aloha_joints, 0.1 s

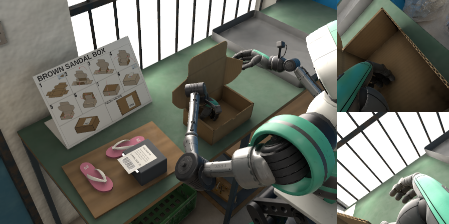R joints 2 19 11 116 47 -44 53, 549 -246 982, 53 77 -34, 82 -57 0, 50, tips 14 15 125, 21 80 126, 4 79 125, -13 80 121, -28 82 109. L joints 50 20 -53 86 63 -76 -43, 478 -7 843, 6 13 -99, -1 99 13, 70, tips 15 -4 124, 21 -89 125, 4 -89 125, -12 -90 122, -28 -92 108. Torso joints 278. Base. Camera -189 792 1867, 54 -48 -69, -66 -75 1
[0.867, 0.349, -0.926, 1.509, 1.107, -1.335, -0.754, 0.73, 0.015, -0.004, 0.124, 0.021, -0.089, 0.125, 0.004, -0.089, 0.125, -0.012, -0.090, 0.122, -0.028, -0.092, 0.108, 0.031, 0.330, 0.200, 2.019, 0.824, -0.770, 0.928, 0.52, 0.014, 0.015, 0.125, 0.021, 0.080, 0.126, 0.004, 0.079, 0.125, -0.013, 0.080, 0.121, -0.028, 0.082, 0.109, 0.278, 0.000, 0.000, 0.000]

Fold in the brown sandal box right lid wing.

[0.870, 0.337, -0.946, 1.489, 1.084, -1.336, -0.747, 0.79, 0.015, -0.005, 0.124, 0.022, -0.101, 0.124, 0.004, -0.089, 0.125, -0.012, -0.090, 0.122, -0.028, -0.091, 0.108, 0.014, 0.381, 0.184, 2.020, 0.957, -0.774, 0.852, 0.56, 0.017, 0.011, 0.125, 0.021, 0.080, 0.125, 0.004, 0.079, 0.126, -0.013, 0.080, 0.121, -0.028, 0.082, 0.109, 0.277, 0.000, 0.000, 0.000]
